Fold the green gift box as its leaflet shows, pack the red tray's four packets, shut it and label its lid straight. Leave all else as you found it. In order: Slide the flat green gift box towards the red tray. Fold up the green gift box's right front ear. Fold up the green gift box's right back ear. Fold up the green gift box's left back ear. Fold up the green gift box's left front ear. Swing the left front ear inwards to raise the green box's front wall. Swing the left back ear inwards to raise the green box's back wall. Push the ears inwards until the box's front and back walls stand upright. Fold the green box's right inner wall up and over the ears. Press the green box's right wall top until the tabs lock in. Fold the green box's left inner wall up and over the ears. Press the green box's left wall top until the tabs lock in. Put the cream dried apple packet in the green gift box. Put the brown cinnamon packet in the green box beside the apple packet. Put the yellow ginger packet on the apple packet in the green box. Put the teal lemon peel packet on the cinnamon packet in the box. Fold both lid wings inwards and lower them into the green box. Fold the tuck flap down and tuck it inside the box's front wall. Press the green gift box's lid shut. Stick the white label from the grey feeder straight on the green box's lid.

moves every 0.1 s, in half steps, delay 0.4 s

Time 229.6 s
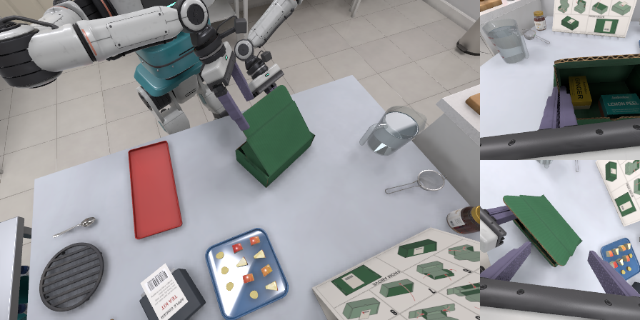C562 R501622348542588478493479402118e406558327 L537657370559555440432494427002e548577446

R529534495518496515500
R512534498501500502500
R495528507483504487500
R482520513471508473500
R479518512463510464500e435470479
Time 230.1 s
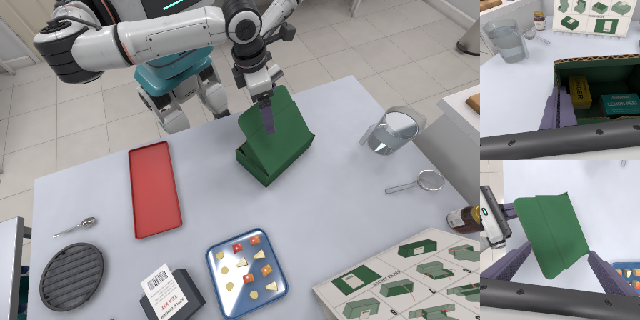C562 R512623345519598506523501403118e425562333 L537657370559555440432494427002e547577446

R483516510464510465500
R487514510470508471500
R492510507480504481500
hold
hold
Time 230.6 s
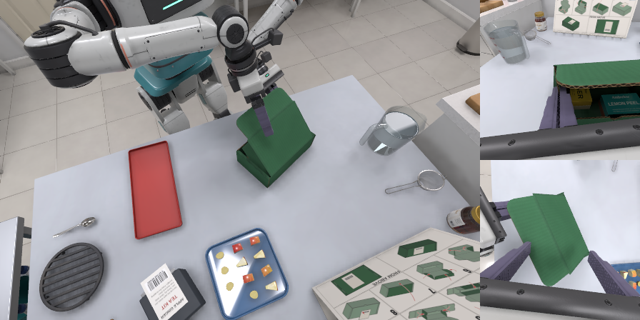C562 R510629348533594489517483403119e418561330 L538657370559554440432494427002e547577446

R500502500
hold
L497498499500502500540
L497498499500502500540
L497498499500500500540
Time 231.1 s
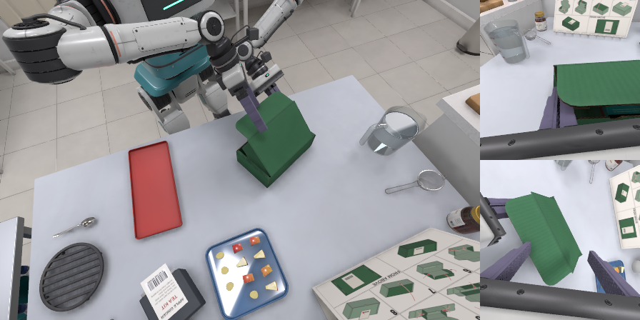C562 R508631349545585475510467406118e414559329 L538657370559554441432494427002e547577446

L501500502501500502540e500490500
L503502501501500502540
L503502501500500500540
L500504500500500500540
L500500500500500500540
